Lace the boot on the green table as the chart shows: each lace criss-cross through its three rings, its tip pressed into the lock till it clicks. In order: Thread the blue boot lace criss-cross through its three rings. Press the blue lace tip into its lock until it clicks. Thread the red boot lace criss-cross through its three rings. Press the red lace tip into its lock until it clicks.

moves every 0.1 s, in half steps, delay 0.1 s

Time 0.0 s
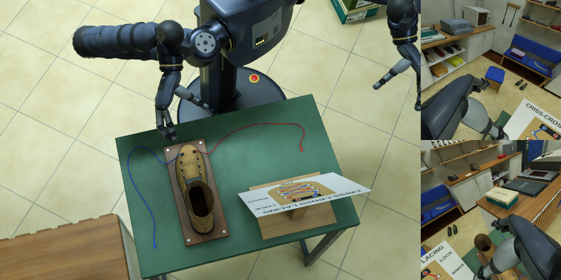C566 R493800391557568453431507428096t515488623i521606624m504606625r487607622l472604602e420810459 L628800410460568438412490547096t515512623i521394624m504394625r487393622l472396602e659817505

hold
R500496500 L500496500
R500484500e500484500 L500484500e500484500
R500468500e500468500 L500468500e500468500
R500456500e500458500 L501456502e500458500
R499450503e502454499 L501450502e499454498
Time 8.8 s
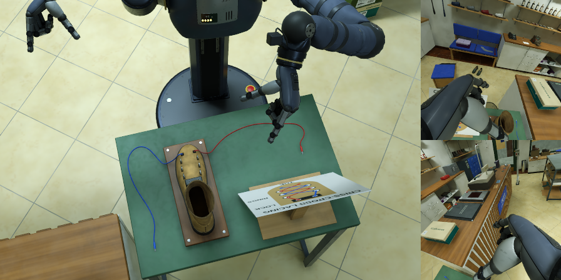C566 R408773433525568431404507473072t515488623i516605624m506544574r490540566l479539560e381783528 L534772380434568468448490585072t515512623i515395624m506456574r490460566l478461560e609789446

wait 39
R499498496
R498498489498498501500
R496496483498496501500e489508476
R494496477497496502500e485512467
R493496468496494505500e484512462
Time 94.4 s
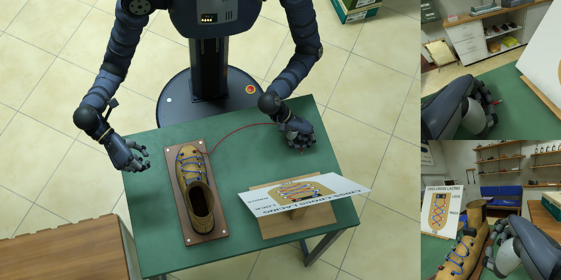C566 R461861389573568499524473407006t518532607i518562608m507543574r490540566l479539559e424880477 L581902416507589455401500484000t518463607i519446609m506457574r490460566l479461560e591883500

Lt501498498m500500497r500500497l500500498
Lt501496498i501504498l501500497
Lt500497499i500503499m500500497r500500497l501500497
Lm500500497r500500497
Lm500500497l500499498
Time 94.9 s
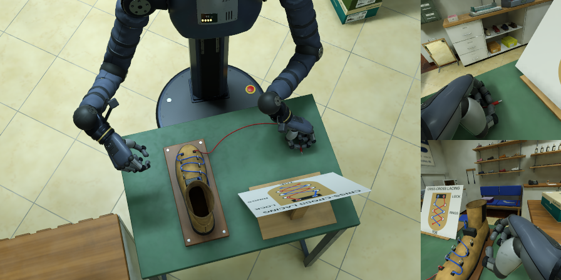C566 R461861389573568499524473407006t518532607i518562608m507543574r490540566l479539559e424880477 L581902416507589455401500484000t518464606i519447608m506457571r490460562l479461556e591883500

Lm500500497r500499498
L500496500
R503502501 L498488501e489504502
R507506503502498499500 L499476503e479506502
R509510503504498499500 L499464506e476508500
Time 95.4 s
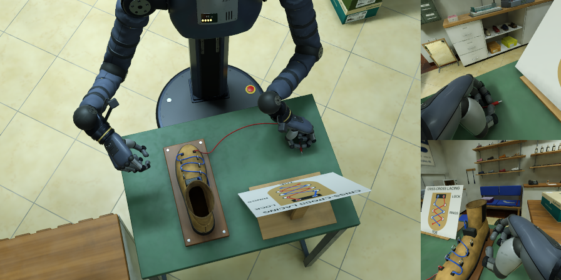C566 R461862389573568499524473407006t518532607i518562608m507543574r490540566l479539559e424880477 L581901416507589455401500485000t517464606i519447608m506457567r490459560l479460555e589884500

R509512503506498498500 L491458504499504498500e473508499
R511512502506498498500 L473460504499514496500e468508500
R512514504506498498500 L451466502498526489500m500499500r499499499l500499499e466508506
R512514504507500500500 L425474500497538485500e476506507
R511514505507500500500 L408480500498546482500e491502501
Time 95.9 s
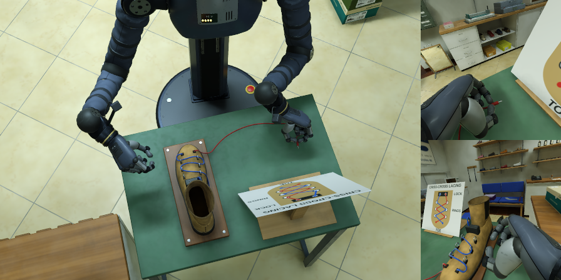C566 R464865390574567504525478406006t518532607i518562608m507543574r490540566l479539559e425881478 L573890417505588453400505499000t517464606i519447608m506456567r490459560l479459554e581886501

R511512505504498499500 L400482498496550481500e500500493
R511514502506498498500 L394484497495550482500i501504498m500500499e498498487
R511514502506498498500 L388484499496550483500t501496499m500500498r500499498l500500499e489498481
R512512504506498498500 L384482500498550482500t501495498i501505497m500500497l500500498e480498475
R512512504506498498500 L382480498496548483500r500499498e473498468
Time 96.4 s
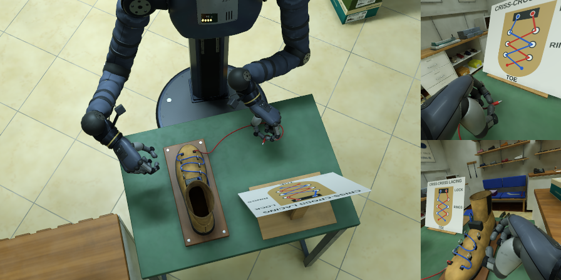C566 R467869391575566509526483405006t518532607i518562608m507543574r490540566l479539559e427881478 L544886417498587450412522543000t518464606i519447608m507456566r490458559l478459553e579885496

R511514502506498501500 L384482497497546485500t501494497i501506496m500499498r500499498l500499498e469496465
R511514502506498501500 L387482497497544485500e468494464
R512512504506498498500 L397484498497540485500e469492465
R511514505506498498500 L410486499497536488500t500493497m500500499e470494470
R511514505506498498500 L421488491499532491500e475492471
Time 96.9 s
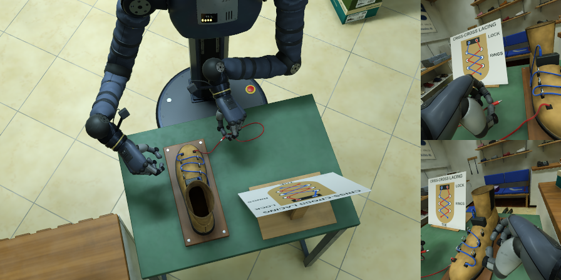C566 R470872392575564514528488405006t518532607i518562608m507543574r490540566l479539559e428882479 L514881416491586450441536572000t518463606i519447608m507455563r490457556l478458551e569884487

R512512504507498500500 L433492480499530491500e480490467
R512512504 L443498469499530491500t500494497e497482456
R511514502504500499500 L450502459498532489500t501494497e507478449
R511514502506498498500 L460504452498530489500e507478454
R512512504506498498500 L466506453499526491500e506480462
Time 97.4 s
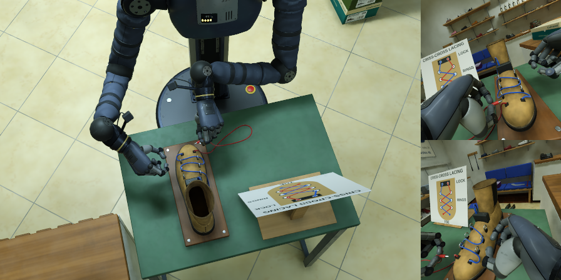C566 R473876393576563518529493405006t518532607i518562608m507543574r490540566l479539559e429883479 L497880408486586451468542585000t517463606i519447608m507455563r490457556l478458551e567879475

R512512504506498498500 L474506455499518496500
R512512504506498498500 L486506461499510498500
R509510503504498499500 L495506472500506500500
R506506501503500501500 L499504481i501506497
R503504501503500501500 L500502490t500497498i501504498
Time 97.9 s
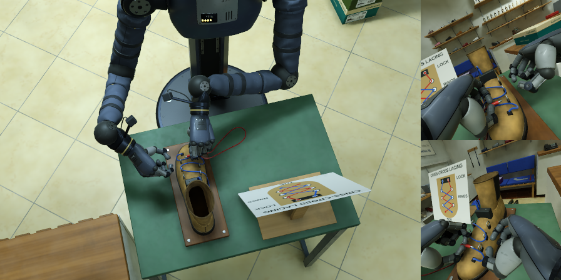C566 R476879394576561523531497405006t518532607i518562608m507543574r490540566l479539559e430883479 L492881399483587453480544588000t518463606i519447608m507455563r490457556l478458551e567876470

L499500496t500497499m500500502r500501501l501501501
Lm500501503r500501502l501501502
L500500500m500501503
Li500503498r500500502
hold
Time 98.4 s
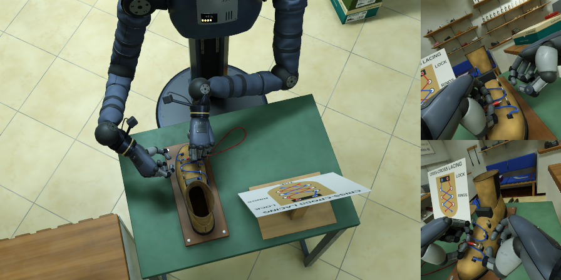C566 R476879394576561523531498405006t518532607i518562608m507543574r490540566l479539559e430883479 L492882398483587453480544588000t517463606i519447608m507456565r490458558l478459553e567876470

hold
R501500502497500499500 L498500501
L496502501501500497500
R501500502496502498500 L492502498
R501502502493502497500 L488502496501502497500
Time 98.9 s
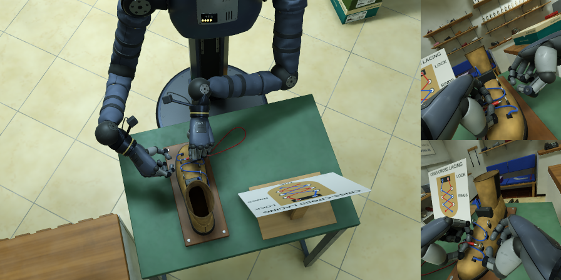C566 R477879394576561523531497405006t518532607i518562608m507543574r490540566l479539559e430883479 L491882398484587453480544588000t517463607i519447608m507456566r490458559l478459553e567876470

R502502503493500497500 L485504496e493490486
R502502503493500497500 L482504495e494486480
R504502502492502498500 L483502492e493486478
R504502502493502497500 L484502494e492488481
R502500503 L488502496e496488483
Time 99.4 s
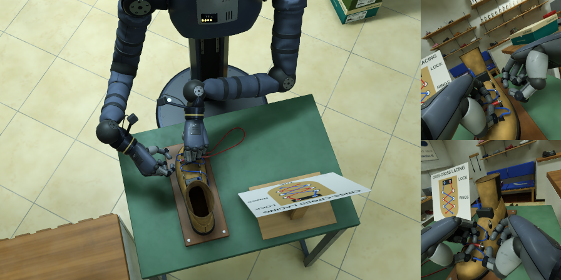C566 R477880395578561517529490405006t518532607i518562608m507543574r490540566l479539559e432884483 L486883396484587453481544588000t517463607i519447608m507456566r490458559l478459553e564873465

R501500502497500499500 L492502498e500488486
L497500499
hold
hold
R501504502496502498500
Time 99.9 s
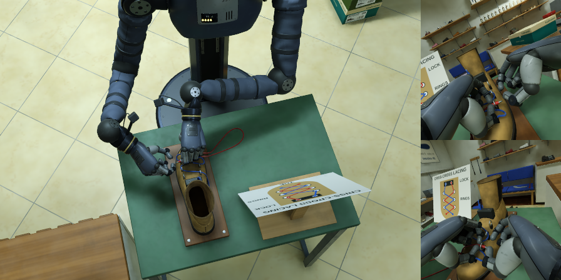C566 R478880395578560516529488405006t518532607i518562608m507543574r490540566l479539559e433884483 L485883396484587453481544588000t517463606i519447608m507456566r490458559l478459553e564871464

R507506503491504497500
R513512505486506493500e513508533
R516514506482508491500e505506540
R516514506486506493500e499504534
R515512504489504495500e499502523
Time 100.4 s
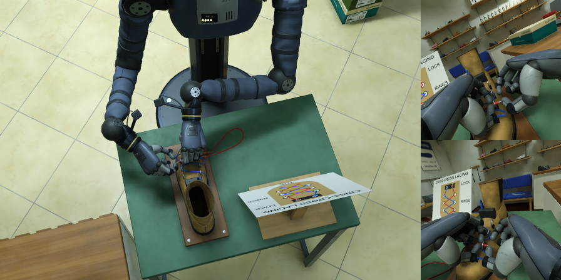C566 R480883395582557506523476406006t518532607i518562608m507543574r490540566l479539559e434886491 L485883396484587454481544588000t517463606i519447608m507456566r490458559l478459553e564871464

R513508501e493500512
R507506500e489498505
R503502501e491498501
Re496498501
hold
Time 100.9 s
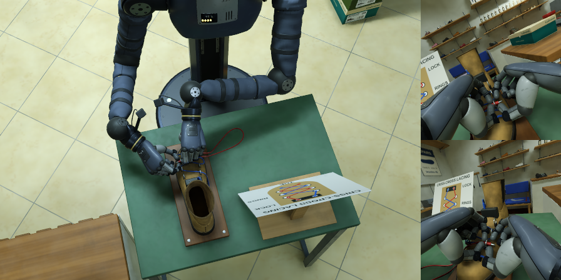C566 R483884396583556502522472407005t518532607i518562608m507543574r490540566l479539559e433886493 L485883396484587454481544588000t517463606i519447608m507456566r490458559l478459553e564871463

Rt499504500i500496500
Rt499505500i500495500
Rt500504500
Rt500502500i500495500
Rt500501500i500495500
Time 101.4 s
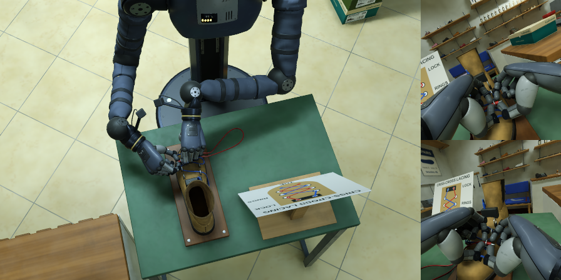C566 R482884395583556503522472406000t517536607i518558608m507543574r490540566l479539559e433885493 L485883396484587454481544588000t517463606i519447608m507456566r490458559l478459553e564871464

Rt500501500i501495500
Rt500502500i501494499
Rt500500499i500498499
Rt501504497i501495497m500500498r500500499l500500499
Ri501495497m500500497r500500497l500500497
